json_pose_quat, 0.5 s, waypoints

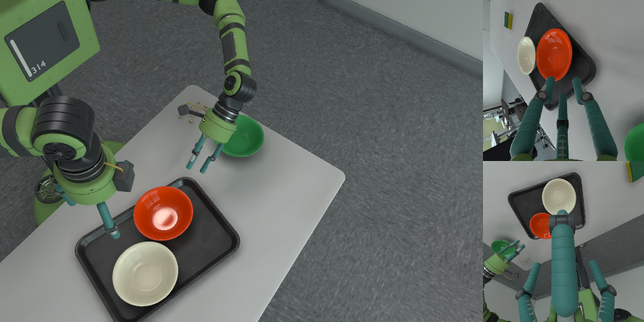R 519 -212 355, 0 0 -100, 0 -100 0, 102. L 500 54 123, -7 -70 -71, -78 48 -40, 34. Camera 830 -337 980, -24 47 -85, 82 56 8
{"right": {"position": [0.519, -0.212, 0.355], "rotation": [0.000, -1.000, 0.000, 0.000], "gripper": 0.102}, "left": {"position": [0.500, 0.054, 0.123], "rotation": [0.191, 0.389, -0.839, 0.328], "gripper": 0.034}}

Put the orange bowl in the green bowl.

{"left": {"position": [0.503, 0.035, 0.083], "rotation": [0.224, 0.421, -0.802, 0.359]}}
